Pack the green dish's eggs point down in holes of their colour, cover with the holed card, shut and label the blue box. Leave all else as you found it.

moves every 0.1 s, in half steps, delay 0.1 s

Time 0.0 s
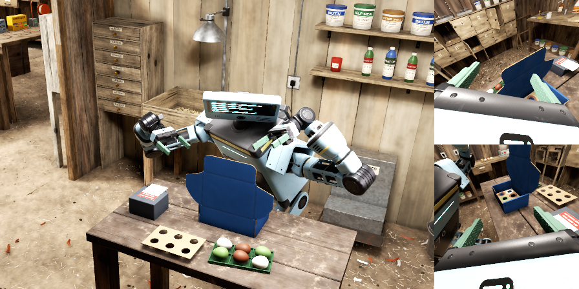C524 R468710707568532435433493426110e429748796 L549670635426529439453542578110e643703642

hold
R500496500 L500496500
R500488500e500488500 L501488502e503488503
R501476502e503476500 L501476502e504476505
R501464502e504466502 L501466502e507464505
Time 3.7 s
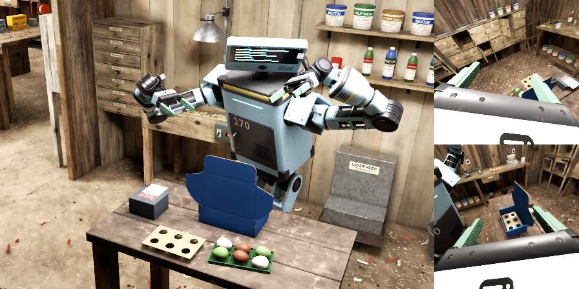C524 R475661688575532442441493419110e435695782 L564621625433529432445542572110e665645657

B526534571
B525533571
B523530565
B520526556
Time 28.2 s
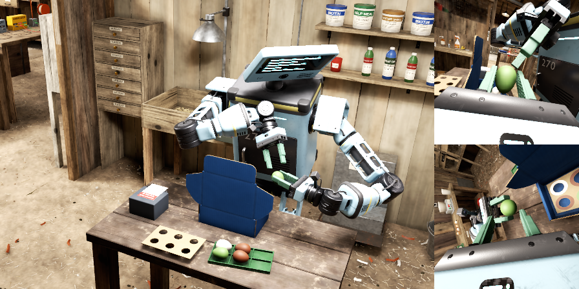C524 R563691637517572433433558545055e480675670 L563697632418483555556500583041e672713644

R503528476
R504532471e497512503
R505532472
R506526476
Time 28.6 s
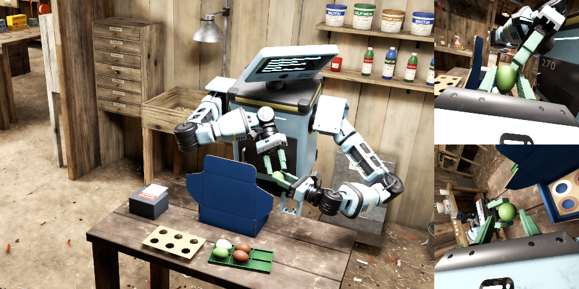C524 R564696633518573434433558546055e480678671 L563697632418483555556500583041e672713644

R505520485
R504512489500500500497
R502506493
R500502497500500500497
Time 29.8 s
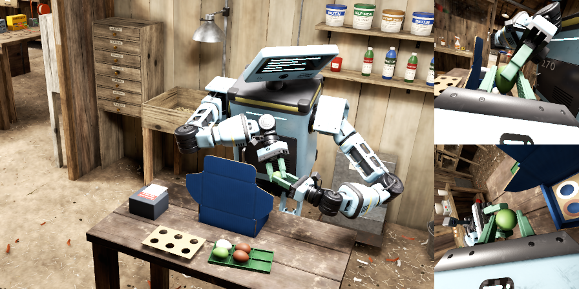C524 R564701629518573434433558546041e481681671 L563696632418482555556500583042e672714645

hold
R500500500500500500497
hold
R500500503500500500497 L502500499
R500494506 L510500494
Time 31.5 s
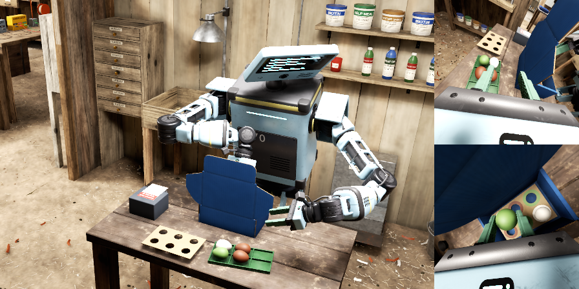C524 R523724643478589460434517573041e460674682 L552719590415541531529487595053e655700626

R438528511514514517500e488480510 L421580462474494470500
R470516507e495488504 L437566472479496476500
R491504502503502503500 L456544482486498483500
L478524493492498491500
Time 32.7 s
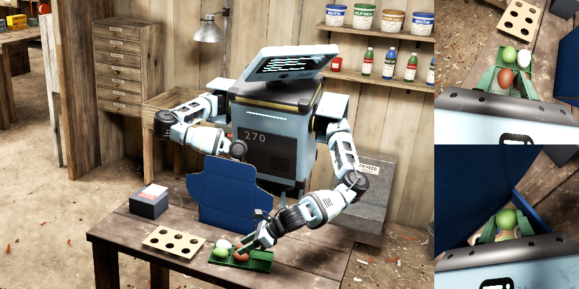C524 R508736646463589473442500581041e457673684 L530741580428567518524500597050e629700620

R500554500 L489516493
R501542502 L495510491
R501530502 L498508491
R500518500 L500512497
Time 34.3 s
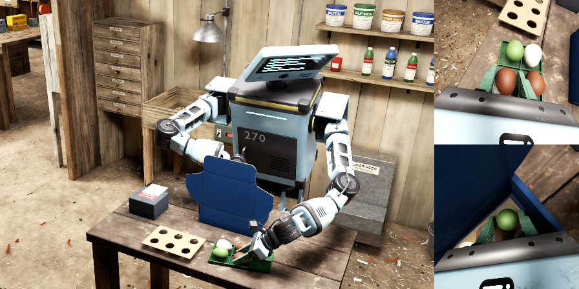C524 R508750646463589474442500581048e458682685 L527751579428567518525500597044e623703621

L500500500500500500497
hold
L500500500500500500497
hold
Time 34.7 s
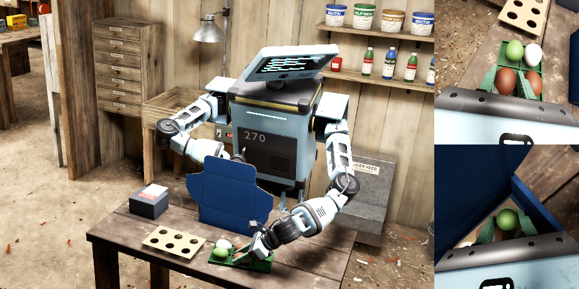C524 R508750646463589474442500581048e458682685 L527751579428567518525500597042e623703621

L500500500500500500497
hold
hold
R500486500e497486497 L500490500
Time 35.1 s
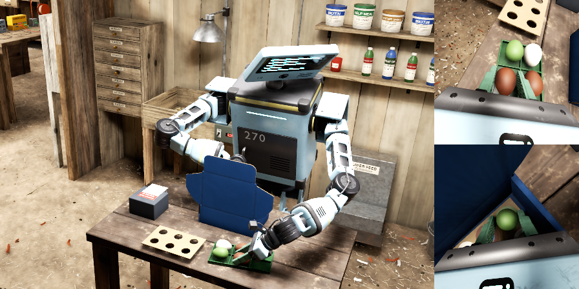C524 R508750646463589474442500581048e458682685 L527751579428567518525500597042e623703621

R500468500e496476498 L500476500
R500444500e494466500 L507448502501500502500
R504428499499498498507e493458501 L515424508504500507500
R523420499495494494500e497458497 L535418523511502522500
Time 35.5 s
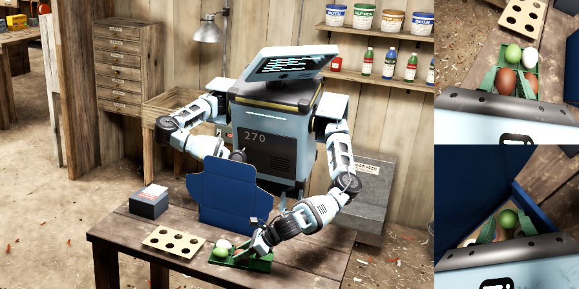C524 R508743646463589473442500581048e457677684 L528745579427566518524500597042e625701620

R547414497491488489500e505460493 L557416536517504538500
R576412493486482480500e514462488 L579416546523506549500
R593410489482476476500 L590412550525506555500
R599410489481474474500 L594414551527506556500
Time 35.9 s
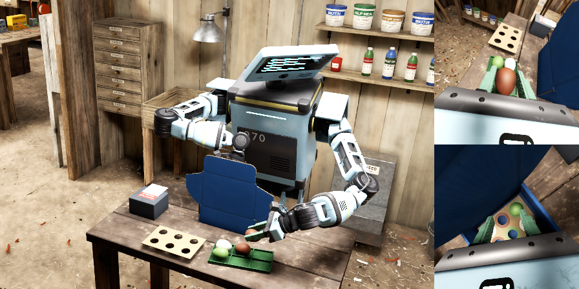C524 R517725645474590465436511576055e458668683 L539727586415545526527496596042e643703623

R600408491481474474500 L591412551525506557500
R600408491481474474500 L591414551525508557500
R602410490481476474500e533470480 L586418555524508553500
R602418487478482474500e540474476 L559434573515512540500
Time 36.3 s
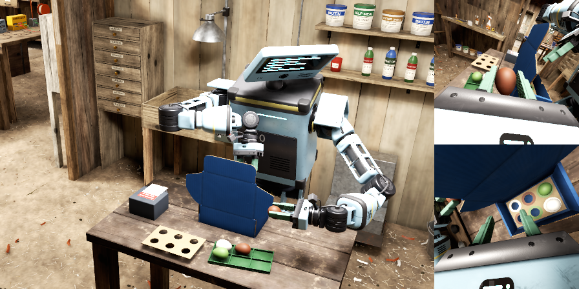C524 R539705643499586449427534559055e463662679 L559709597406502535534491593042e662711635

R598434482476490475500e548486473 L527456593505518527500
R580462479480498480500e550498473 L498472612497522515500
R556486479486506486500e544502478 L485482618491524508500
R528500487491506492500 L482488599490520503500
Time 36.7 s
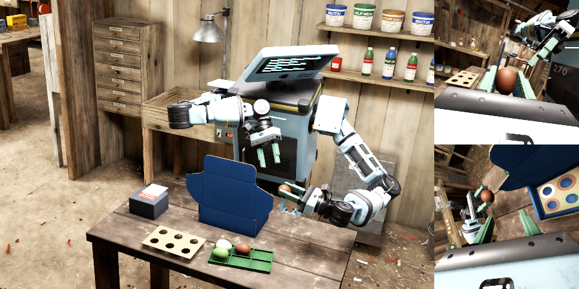C524 R559691639517576437430554546055e473658674 L566698616413481545546494588042e670715644

R509500495 L489494567491514502500
L494498534
hold
L500500500
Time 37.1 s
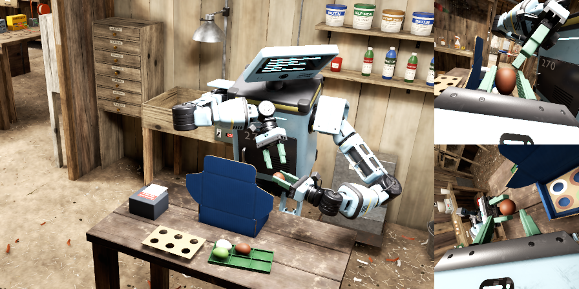C524 R563691637518572433433558545055e477659672 L563697632418483555556500583042e671715646

hold
R500502500
R500506497502498499500
R502512490505496496500
R502520480510492494500
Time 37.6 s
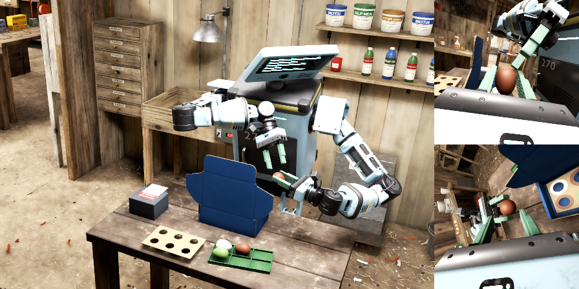C524 R563691637519573434433558545055e476659672 L563697632418483555556500583042e671715646

R504528473513490491500
R505530475512490492500
R506528479507494496500
R509524482
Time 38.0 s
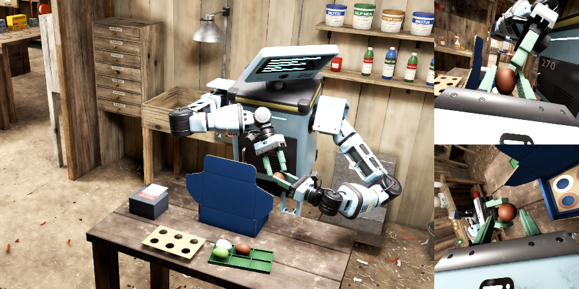C524 R564697632526577441433558546055e474665673 L563697632418483555556500583042e671716646

R510522484
R507514489
R502508493499500498497
R500504497
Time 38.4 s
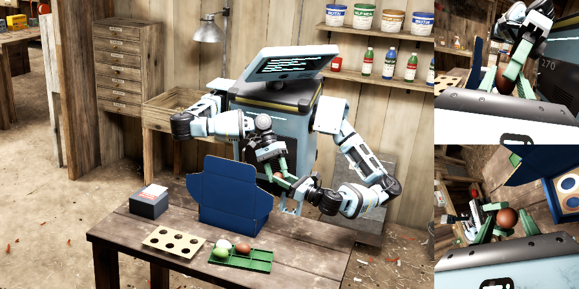C524 R565701629527577442433558546055e475668672 L563697632418483555556500583042e671715646

R500502497500500500497
R502502499500500500497
R500500500500500500497
R498500501500500500497
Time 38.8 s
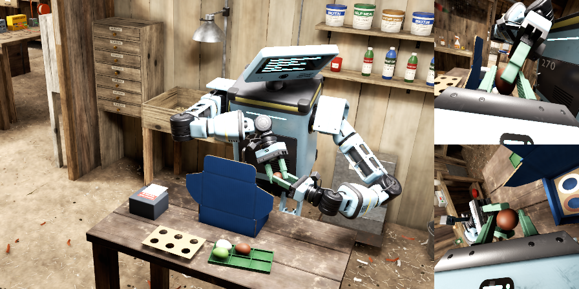C524 R566702628528577442433558545049e475669672 L563697632418483555556500583042e671715646

R500500500500500500497
R500500500500500500497
R500500500500500500497
R500500500500500500497
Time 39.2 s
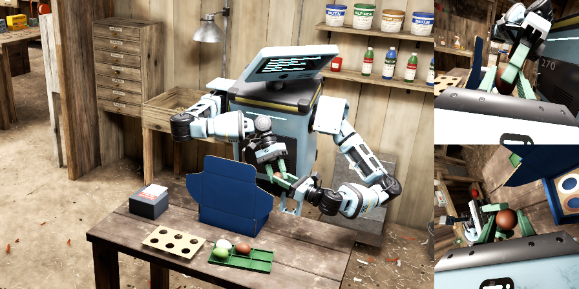C524 R565702628528577442433558546043e475669672 L563697632418483555556500583042e671715646

R500498500500500500497
L498502501500500500513
R502498499500498500497
hold
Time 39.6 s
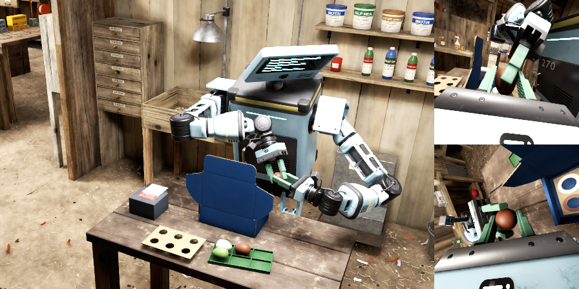C524 R565702628527577442433558546041e475669672 L563697632418482555556500583044e671715646

R500500500500500500497
L502500499
R498496504 L509500495
R497492508 L518504487
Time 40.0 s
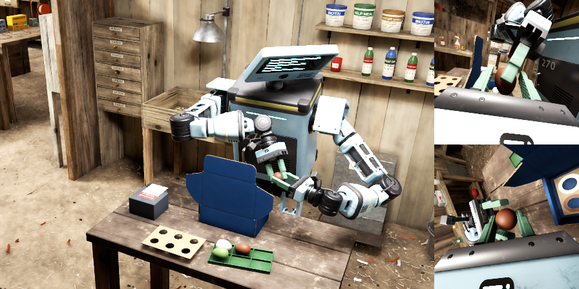C524 R565702628528577443433558545041e475669672 L563697632418483555556500583055e671716646

R492488512500500503500 L528510474499500498500
R482490516500500506497e490480506 L532518460499498496497
R458508522500502518500e484474509 L516532442494492487500
R438530526500502531500e482476510 L493546427490486479500
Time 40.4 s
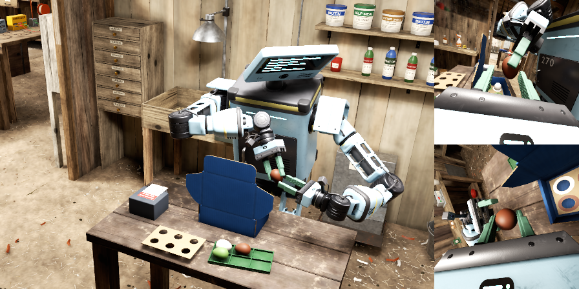C524 R562700631525578442431556545041e473667673 L569700625417485554554500584052e673714646

R420554523504498539500 L474558414487482472500
R411568518510494539500 L465564406484480466500
R408578513514494538500 L458570410484480463500
R410578511517492535500 L450570419483480465500
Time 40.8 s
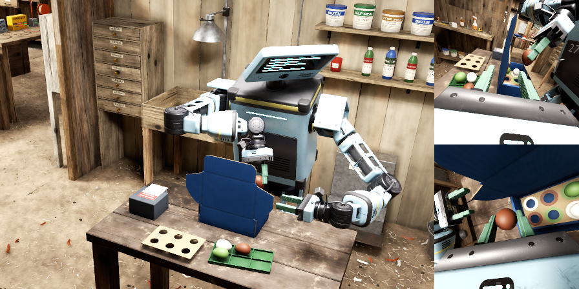C524 R545712636504584446417533546041e468664676 L564712606410509543543498590052e668711639

R413574511516492534500e473506518 L436570444484482466500
R417572510517494533500e476504515 L424572463486484465500
R436554508514494525500e485504510 L417574473486486462500
R459534504509496516500 L420568477484486463500
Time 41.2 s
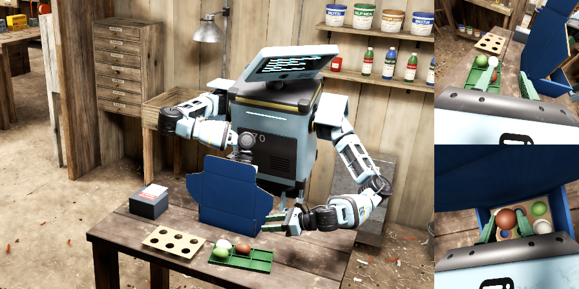C524 R527728638485589457410506543041e462666680 L549728595412536530531498595052e656710631

R479516503 L436554484488490471500
L458534488493492482500
L479518494495496491500
hold
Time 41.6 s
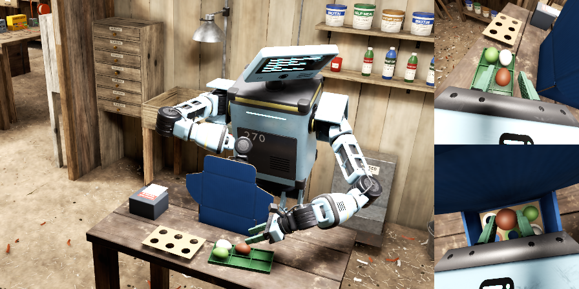C524 R523731639481589459409500542041e460667681 L537738591418554521524500597052e645708626

hold
hold
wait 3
L500500503
hold
